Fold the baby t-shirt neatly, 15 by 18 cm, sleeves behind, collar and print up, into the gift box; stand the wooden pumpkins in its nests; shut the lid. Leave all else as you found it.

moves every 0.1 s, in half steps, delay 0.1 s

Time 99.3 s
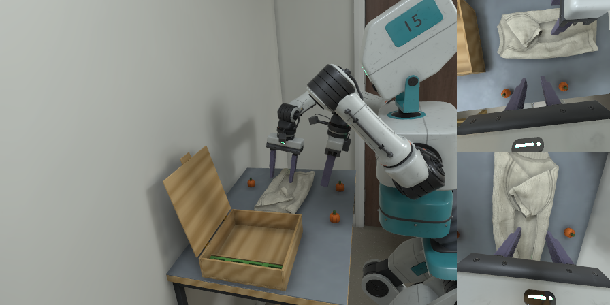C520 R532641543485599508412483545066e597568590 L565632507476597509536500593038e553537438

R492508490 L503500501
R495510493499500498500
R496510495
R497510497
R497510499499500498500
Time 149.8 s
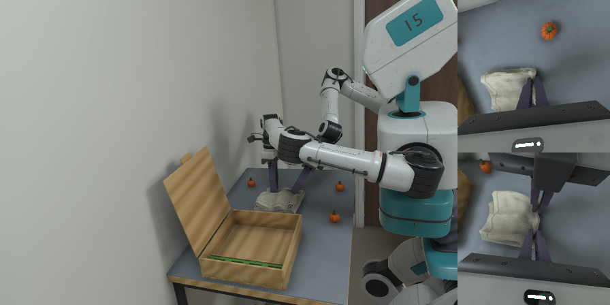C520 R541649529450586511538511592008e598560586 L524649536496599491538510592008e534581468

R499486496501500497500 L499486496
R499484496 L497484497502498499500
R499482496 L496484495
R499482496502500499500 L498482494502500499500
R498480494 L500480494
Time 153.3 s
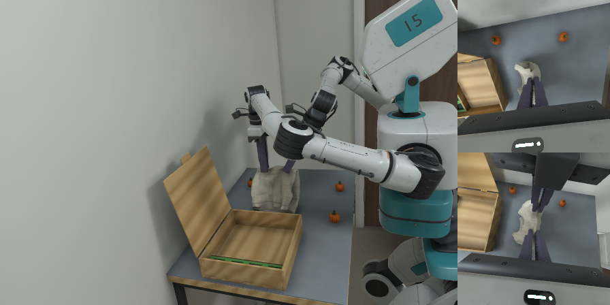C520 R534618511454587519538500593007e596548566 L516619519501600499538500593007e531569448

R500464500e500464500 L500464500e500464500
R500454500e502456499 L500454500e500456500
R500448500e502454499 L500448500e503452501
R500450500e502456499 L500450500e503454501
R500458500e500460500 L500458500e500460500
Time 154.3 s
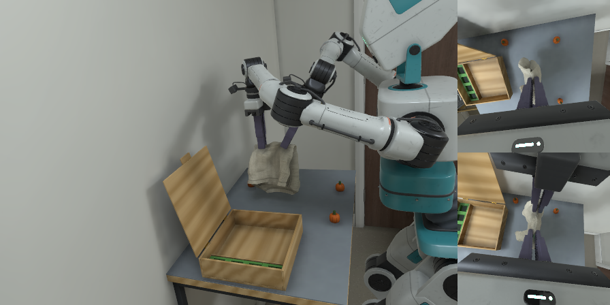C520 R533595511454587519538500593007e597527566 L516596519501600499538500593007e532547448

R500474500e496466500 L498474501e497468497
Re497482499
hold
hold
hold
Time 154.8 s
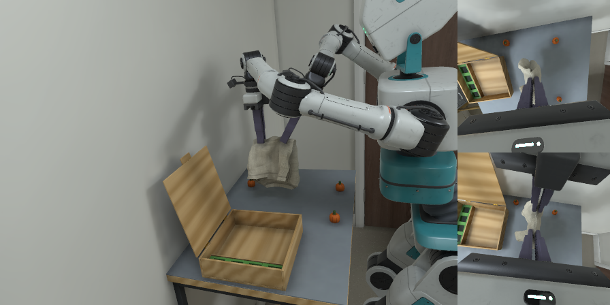C520 R533591511454587519538499593007e596520566 L516592519501600499538500593007e531541448

hold
hold
hold
hold
hold
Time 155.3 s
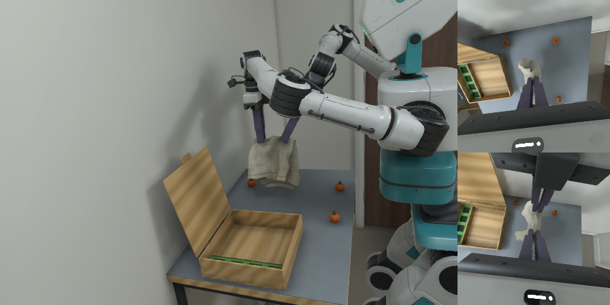C520 R533591511454587519538500593007e596520566 L516592519501600499538500593007e531541448

hold
hold
hold
hold
R498498490500496500500 L496498489501496502500
R495496481501490502500 L492494478501490502500
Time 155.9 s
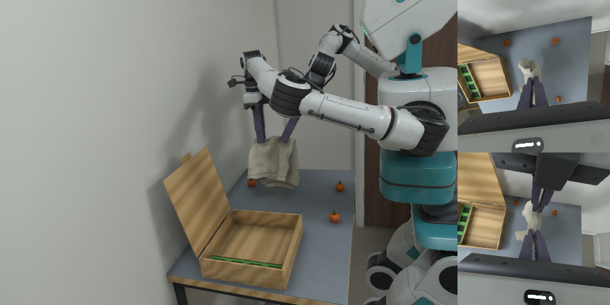C520 R533591511454587519537500593007e596520566 L516592519501600499537500593007e531541448

R492494478501488502500 L490494472503488501500
R492494479500488500500 L490494472502488499500
R492496479502488499500 L488494473502488499500
R492496479502486499500 L487496471502486499500
R492496478502484499500 L488496468502486499500
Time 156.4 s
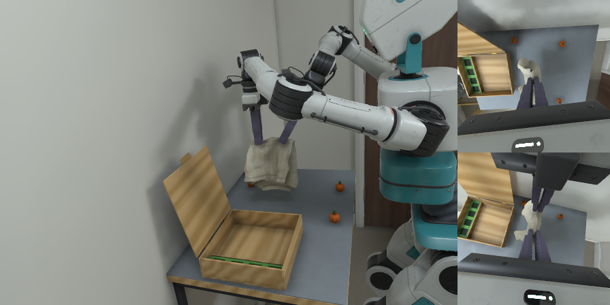C520 R531590505452587514526499596007e595521564 L513590511500600501526499596007e530541440

R490496480502484499500 L489496470502486499500
R490498480502484499500 L489498470502486499500
R490498478503484501500 L488498468502484499500
R490498478504484500500 L487500466503482501500
R492500478504482499500 L489500466504482500500
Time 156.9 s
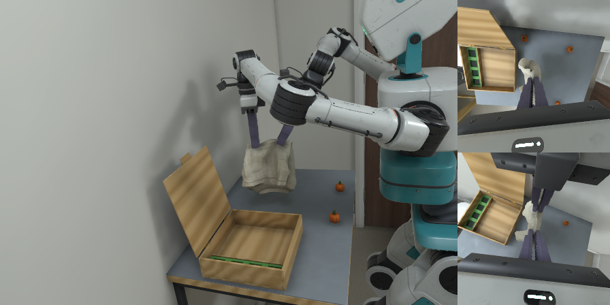C520 R528589500451586509511496599007e593522562 L509590502500600504512496599006e530542431

R489500476504482500500 L489500464504482499500
R489500476506480500500 L489498464506480500500
R489500476506478500500 L489500464506478500500
R487500477507478502500 L488500462508478499500
R487500477510478503500 L488500462509478501500
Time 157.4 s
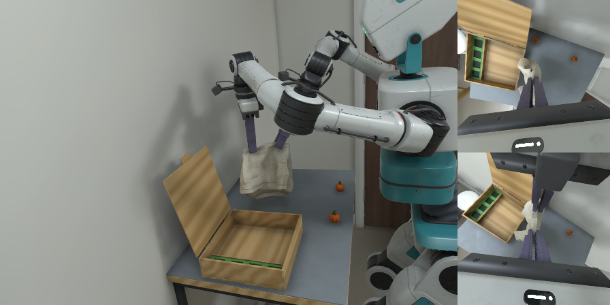C520 R526589493450586504492491599007e591524559 L506590492499600509492491599006e531543419

R486500475511478502500 L487500460510478503500
R487500477510476503500 L489500459510478503500
R485500478510476503500 L490498461510476503500
R485500478510476503500 L491498463510476503500
R487498477510476503500 L491500463510478503500
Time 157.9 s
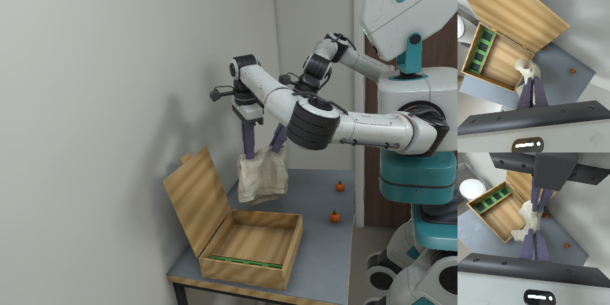C520 R522589487447585501471481594007e588526554 L503589481494598518471481594006e534547404

R486498480510478505500 L489500466510478503500
R486500480510478505500 L490500467510478503500
R484500480510478505500 L492500467510478505500
R483502478509478507500 L491500465508478505500
R482502479509478507500 L489500466509478507500
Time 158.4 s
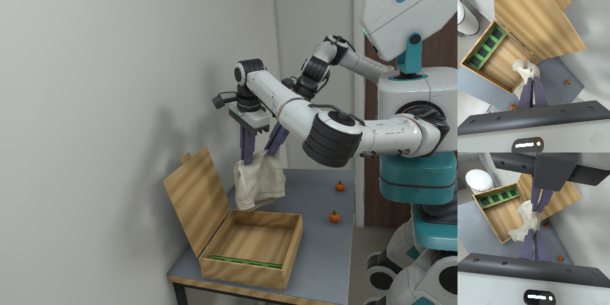C520 R517589481444583498452470583007e587528551 L500590471485596526453470583006e540551392

R480502482511478507500 L488502468511478507500
R480502480512478508500 L487504466512476508500
R479504478510476509500 L489506466510476509500
R480504480510476509500e490516495 L488504468510478509500
R480506482511478511500e487524499 L487504471510478509500
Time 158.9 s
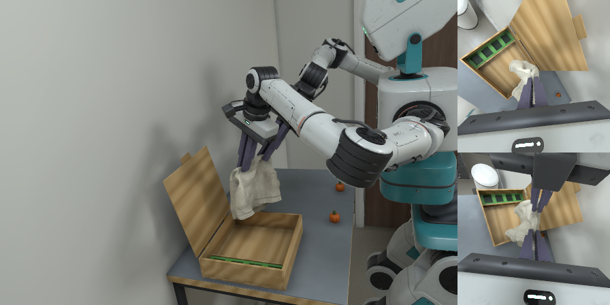C520 R512590475439579493438458567007e585530548 L497590462471591530439458567006e547556380

R479506482509478512500e487522499 L490506472510478509500
R479506484509480512500 L490508474508480510500
R481506488509482512500 L492508478508480510500
R484508487508482510500 L493506481508482510500
R486506490507482508500 L492506484506484511500
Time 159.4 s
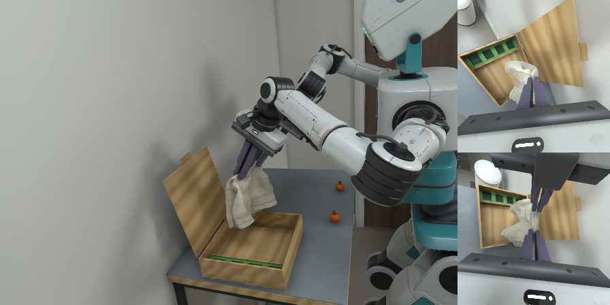C520 R506592470433573487432446550007e583535547 L494592455457585531431447550006e555561372

R485508495505484509500 L493508488506486511500
R487508499503488509500 L495508491505486509500
R489508498503488509500 L495510493505488507500
R489510498505488509500 L495510493505488507500
R489514500505490509500 L495512493503488509500
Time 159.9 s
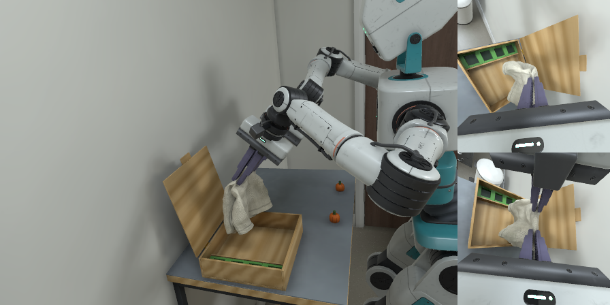C520 R502594469429568481431438537007e582537549 L493594452446579529431438537006e560565369

R491514499503490507500 L496514495503490509500
R489514500503490507500 L495516498503492507500
R488516502505492507500 L495516498502492506500
R490518502503494507500 L496516500503492507500
R492518501503494507500 L496518500503492507500
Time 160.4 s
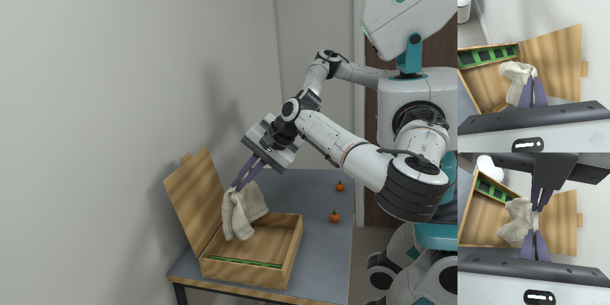C520 R499598469426563477433432528007e581539551 L491598451437573526433432529006e563567367

R493516503502494506500 L496518500502494506500
R495510504 L496510501
hold
hold
hold
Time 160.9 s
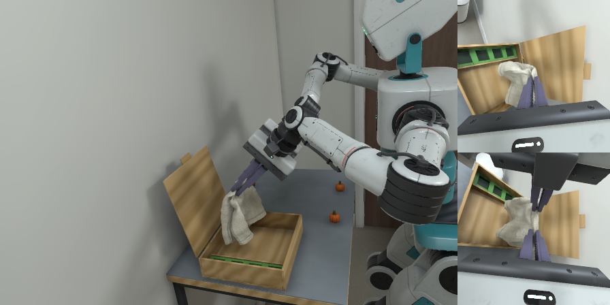C520 R498601469425561476434429526007e580541552 L490601452434571525434429526006e563567366

hold
hold
hold
hold
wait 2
R492502501 L492504501502500499500
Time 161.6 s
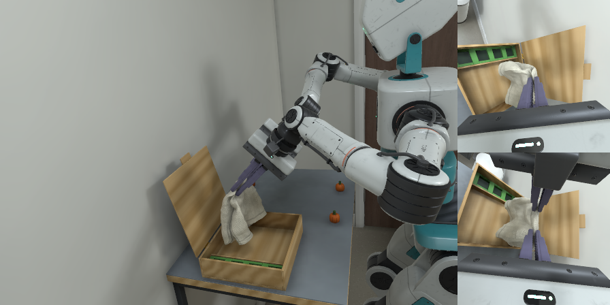C520 R498601469425561476434429526007e580541552 L490601451434571525434429526006e563567366

R482506504 L482506504
R481510505 L479508506
R481510507 L481510505
R485510506 L484512504
R486510503 L486512503501500502500
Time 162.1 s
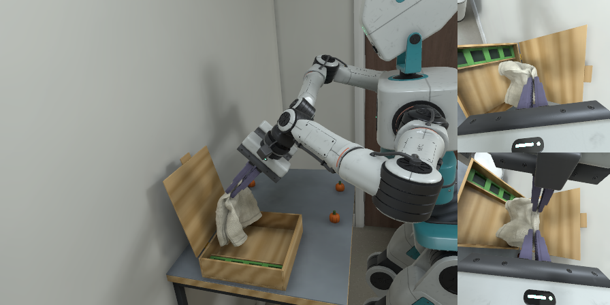C520 R494603470425561476434429526007e579543551 L486603453434571525434430525006e561567368

R490510502 L490512502
R494512502 L496512501
R498514501 L498512501
R500516500 L500514500
R502518499 L502518499
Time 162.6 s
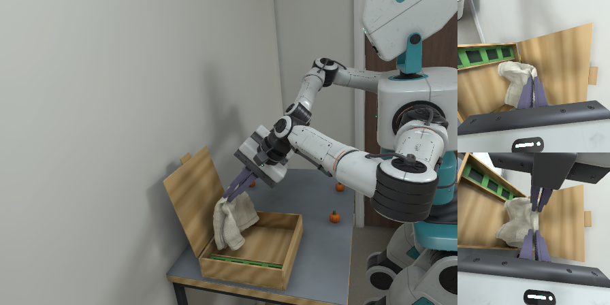C520 R492606471425561476434429526007e578546551 L484606453434570526434429525006e560567368

R504516499 L504518499
R504514499 L504516499
R504514499 L504512499
R506512498 L506510498
R509508497 L509508497
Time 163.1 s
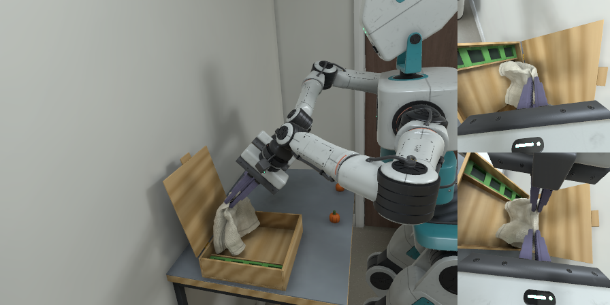C520 R492611471425561476434429526007e577548551 L485611453434570526434429525006e561568368

R513504495 L513506495499500498500
R517504494 L517504494
R519504493499500498500 L519504493
R521504492e504488499 L520504490499500498500
R521504492499500498500e503490497 L520504490
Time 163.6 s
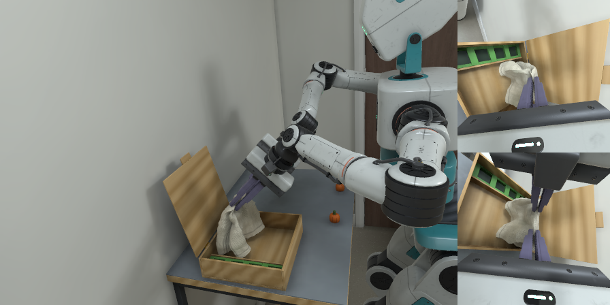C520 R496612469425562475434430526007e577548551 L489613451434571525434430525006e564569366

R522506492 L521504492499500498500
R519506493501500497500 L519506493
R519506493500500496500 L519508493499500496500
R518508491498500494500 L518510491498500494500
R519510493498500494500 L519510493498500494500
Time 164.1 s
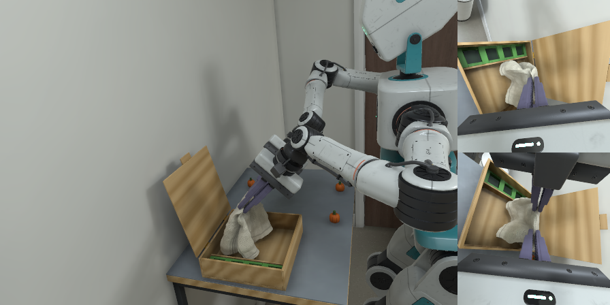C520 R502614467427563475432431526007e578547550 L494614449436573525432431526006e568570364

R519512493498500494500 L519510493498500494500
R519510493497500493500 L518510491497500493500
R519510493497500493500 L518512491497500493500
R519510493497500493500 L519510493497500493500
R519510493497500493500 L519508493497500493500
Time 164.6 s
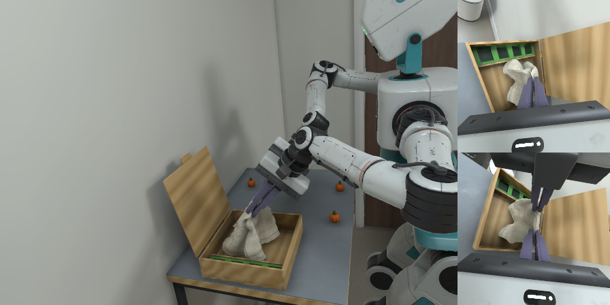C520 R507617465431567474428436528007e578548550 L499617447441577523428436528006e570570363

R517508494498500494500 L517508494498500494500
R511504496 L511504496499500496500
hold
L499500498
hold
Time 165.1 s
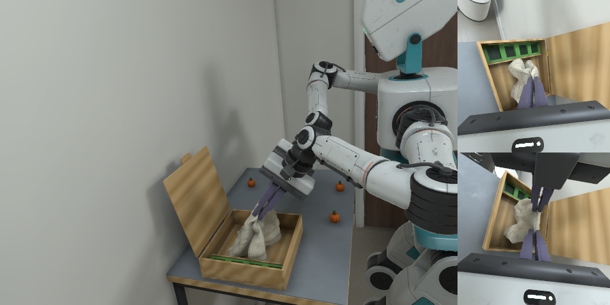C520 R511618464433569473426440529007e577548550 L503619446444580522425440529006e571570362

hold
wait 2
R507500495499500496500 L507500497497500499500
R514500493496498495500 L514500493497500497500
R516500492496498495500 L516500492498500494500
R516500492498500494500 L517502494497500493500
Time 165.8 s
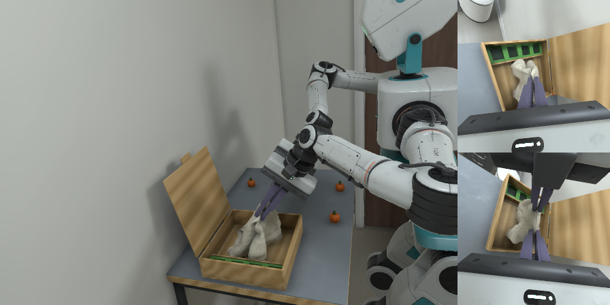C520 R513618462435570471424442529007e577548551 L505619444445581521424442529006e572570362

R516502492499500492500 L516502492497500493500
R516502492497500493500 L514502493498500494500
R516502492498500494500 L514502493498500494500
R517502494498500494500 L517502494498500494500
R516502492498500494500 L516502492498500494500
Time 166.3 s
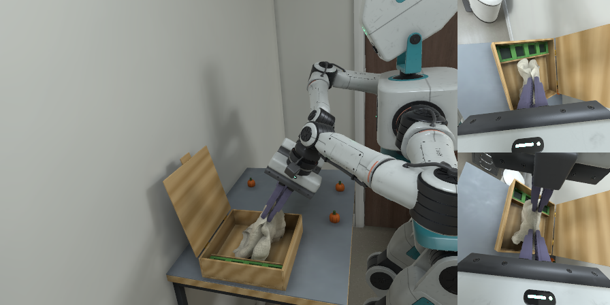C520 R517619460440574469421447530007e577548551 L509619442451585519421447531006e573571362

R514502493498500494500e499500496 L516502492498500494500e502508499
R516502492498500494500e501494497 L514502493498500494500
R517502494498500494500 L514502493498500494500
R517502494497500493500 L518504491497500493500
R516502492497500493500 L518502491497500493500
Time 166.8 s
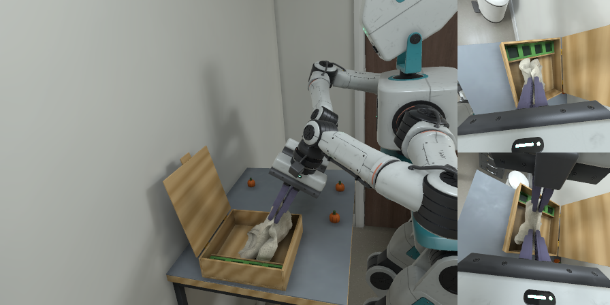C520 R522619458444576468418452531007e578548550 L514620440455588518418452532006e575572361

R516502492498500494500 L518502491497500493500
R516502492498500494500 L516502492498500494500
R516502492498500494500 L516504492496500495500
R516504492498500494500 L516504492496500495500
R516504492498500494500 L515504494498500494500
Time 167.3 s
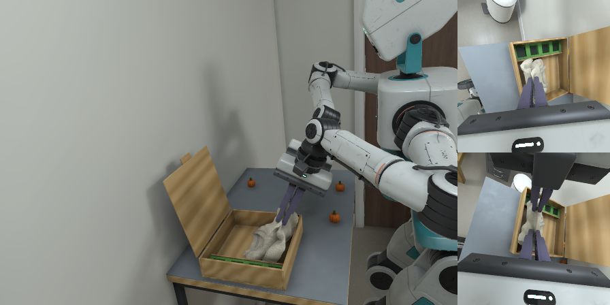C520 R526620456448579466415458532007e577548550 L518621438460591515416458533006e576572361

R515502494498500494500 L514504493498498494500
R515504494498500494500 L512504493498500494500
R513504495498500494500 L513504495498500494500
R512504493498500494500 L512504493497500493500
R512506493498500494500 L512504493498500494500
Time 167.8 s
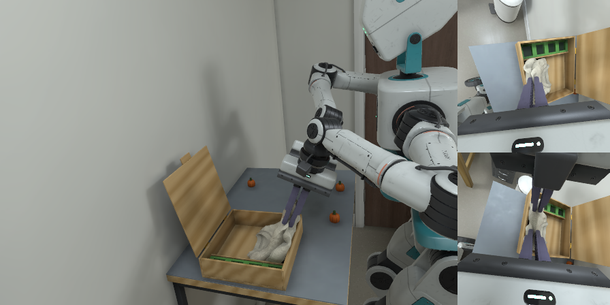C520 R530621454452580465413463533007e577549550 L522622436465593513413463533006e577572360

R511506496498500494500 L511506496498500494500
R511506496498500494500 L511506496498500494500
R511506496498500494500 L511506496498500494500
R509506497498500494500 L511506496499500496500
R506502498 L506504498
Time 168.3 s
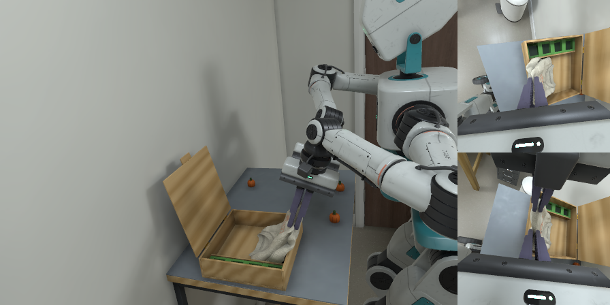C520 R533623453457582463411469534007e577551550 L526623435470595512412468534006e577572360

R502500499 L502502499499500498500
hold
hold
R498504501 L498504501
R494508502501500502500 L496506501501500502500
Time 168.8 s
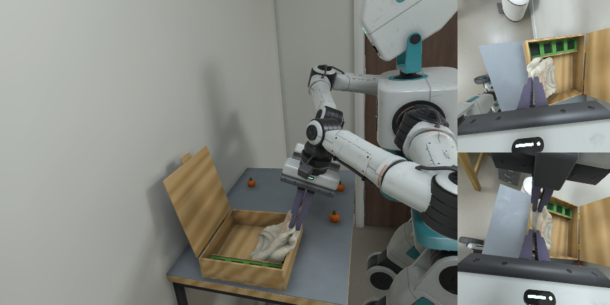C520 R534623453457582463411469534007e577551550 L526624435471595511411469534006e577572360

R493510503 L494508502
R494510502501500502500 L494510500
R495510504 L493510503501500502500
R493510505501500502500 L493510503
R493510503 L493508503499500503500
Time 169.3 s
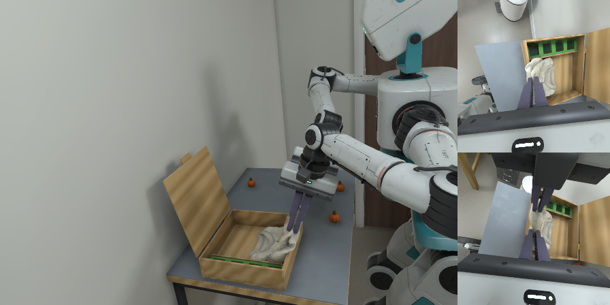C520 R532626453456582463412468534007e576552550 L524626435470595512412468534006e577572360

R493510503501500502500 L493508503501500504500
R493510503501500504500 L493510503
R493508503 L493510503501500502500
R493510503501500502500 L493510503
R491510505501500502500 L491508503501500504500
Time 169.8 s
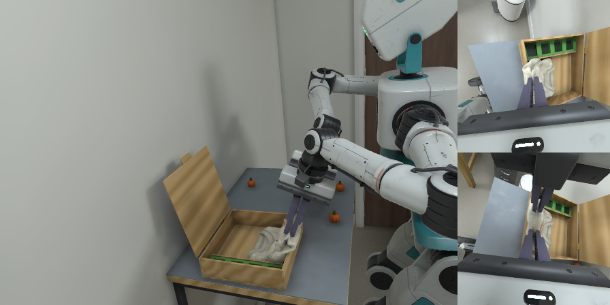C520 R530628454454581464412466534007e576554550 L522629436468594512412466534006e577572360

R493510503501500504500 L491508503
R491510503 L493510503501500504500
R491510503501500504500 L491510503501498504500
R491510505501500504500 L491510503501498504500
R493510505501500504500 L491510503501500504500
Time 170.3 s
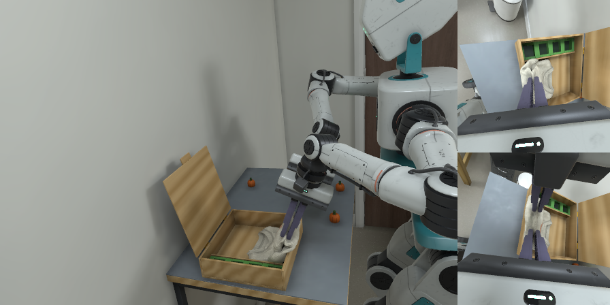C520 R527631455452580465413462533007e576555549 L520631437465593513413462533006e576572360

R491510503501500504500 L491510503501500504500
R491510503503500503500 L493510503501500504500
R491510503501500504500 L493510503501500504500
R493510503501500504500 L493510505501500504500
R495510504 L493510503
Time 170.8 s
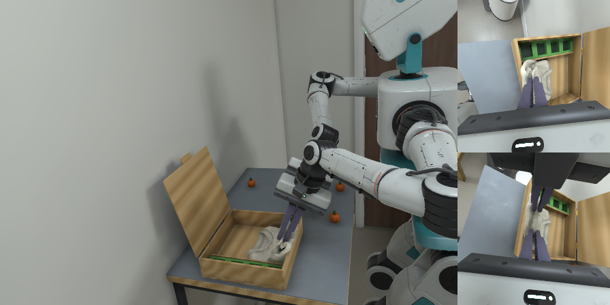C520 R525634456449579466415459533007e575557549 L517634438462591515415459533006e576572361

R493510505501500502500 L493510503501500502500
R493510505 L493510503
R493510503501500502500 L494510502501500502500
R493510503 L493510503501500504500
R494510502501500502500 L493510505
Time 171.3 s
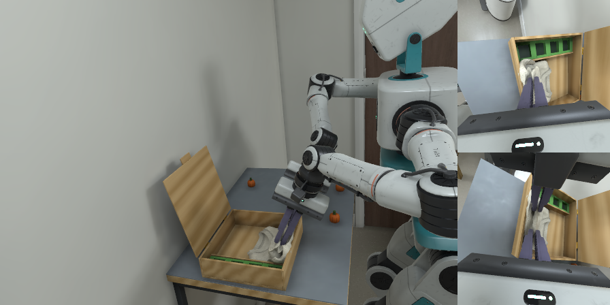C520 R523637457448578466416457532007e575558549 L516637439460590515416457532006e575572361

R495508504 L495510504
R497506503501500502500
hold
hold
hold
R507492497501502497500e502486493 L505492496
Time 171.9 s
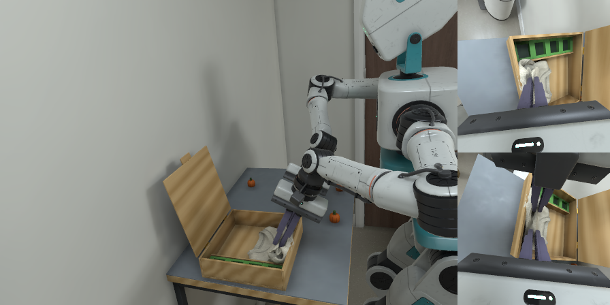C520 R522638458446578467416456532007e575559549 L515639440459590516416456532006e574571361

R513486495500502494500 L512486493499502496500
R514482493 L515482494498502494500
R511482496499500496500 L511482496498500494500
R511482496498500494500 L511484496
R509482497498500494500 L509482495499500496500
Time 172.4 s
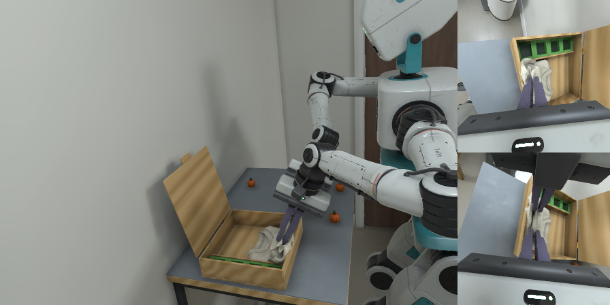C520 R525635456449579467415459533007e575556548 L517635438462591515415459533006e576572361

R509480495 L507482495
R507480495499500498500 L507482497499500496500
R506482498499500498500 L506482498
R504482499 L502480499
R500480500 L499480498
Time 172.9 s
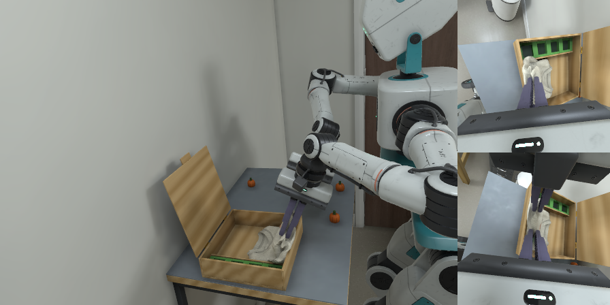C520 R527629455452580466414462534007e576554549 L520630438465592514414462534006e576572360

R500478500 L502480499
R500478500 L500478500
R500478500 L500478500
R498478501 L499478498
R498476501 L500478500
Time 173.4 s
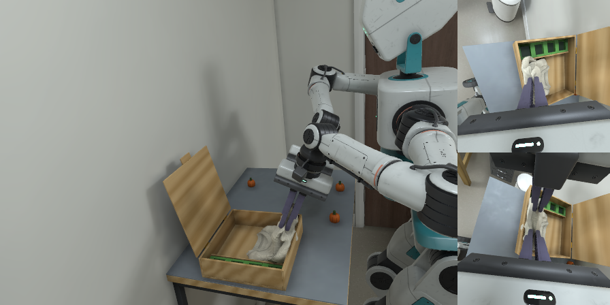C520 R528624455452580466414462534007e577551550 L520624437465592514414462534006e576571361

R500476500 L500478500
R500478500 L500476500
R500478500 L500476500
R500476500 L498478501
R498476501 L496478501
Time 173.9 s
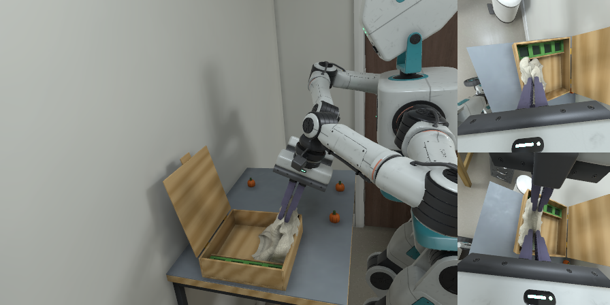C520 R527617455452580466414462534007e577548550 L520617437465592514414462534006e574571361

R494476502501500502500 L493476503499500503500
R489476504501500504500 L489476504501500504500
R484474508502500506500 L483474506502500506500
R478474510503500507500 L479474508503500507500
R476474511503500507500 L476474511503498507500
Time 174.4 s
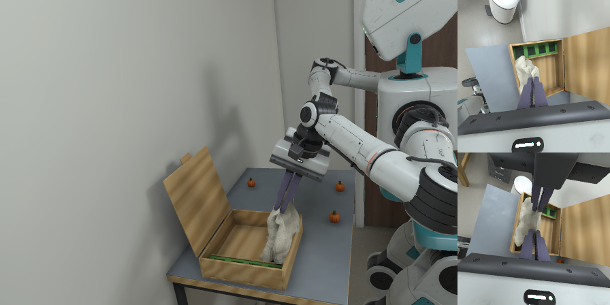C520 R525610456450580466415460533007e578545551 L517611438462591515415459533006e572570362

R474476510503500507500 L472476510503500509500
R472478510503500509500e506484498 L472478510503500509500
R472482510503500509500 L474482510503500509500
R474484512503500509500 L474484512503500509500
R473488512503500509500 L473488512503500509500
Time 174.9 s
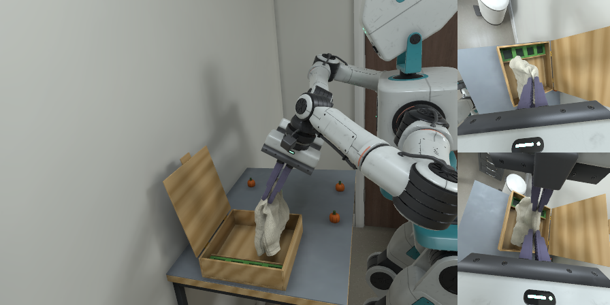C520 R518604459443576469418452532007e580542551 L510604441455588517418452532006e569568364

R473490512503500509500 L472490510503500509500
R470490511504500511500 L470490511503500509500
R468490512504500511500 L469490514504500511500
R467492514504500511500 L465492515505500513500
R465494515504502511500 L464494513504500511500
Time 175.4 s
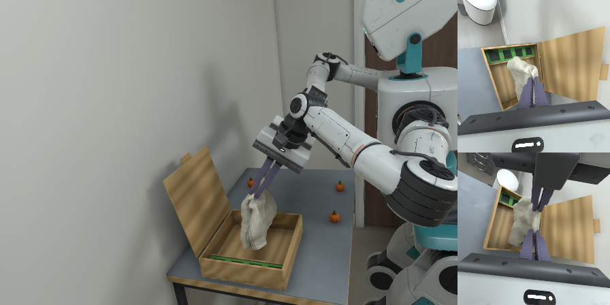C520 R510601462436572471423444530007e580541551 L502601445447582520423443530006e566568365

R465494515504502511500 L466492513504500511500
R467494514504500511500 L467492514504500511500
R469494514504500511500 L469496514504500511500
R469496514503500509500 L468496512504500511500
R472498510503500507500 L470496511503500509500
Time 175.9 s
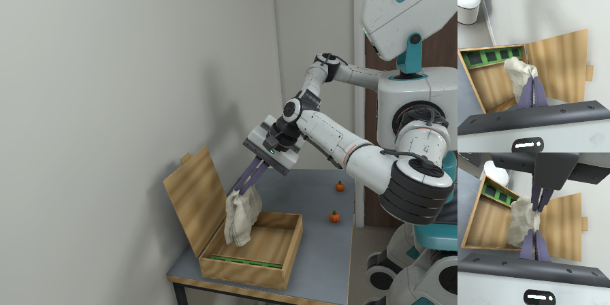C520 R500599467429566474430435528007e580542551 L492600449439575524430434527006e564567366

R474498510503500507500 L474498510503500507500
R478498508503500507500 L478500508502500506500
R479500508502500506500 L479500508502500506500
R481502507502500506500 L481502507502500506500
R483504506502500506500 L483504506502500506500
